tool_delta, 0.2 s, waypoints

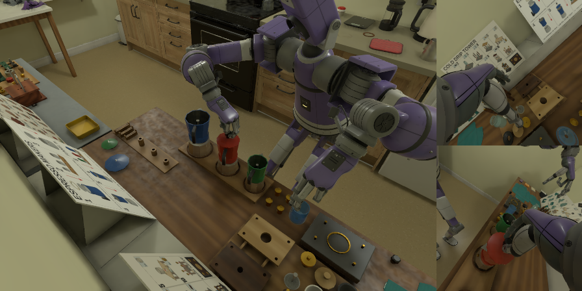R 36 621 714, 2 100 2, 73 0 -69, 15, tips 16 33 124, 23 61 125, 6 64 126, -10 40 61. L 225 529 379, 0 100 1, 81 0 59, 93, tips 15 7 125, 24 -101 125, 6 -101 125, -10 -40 66. Base. Camera 832, 0 70 72, 100 0 0

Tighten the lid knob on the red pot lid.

R499500502498500552486t502519494i498491497m500487495r500500498 L500500500500500500501t500500500i500500500m500500500r500500500 B500500500
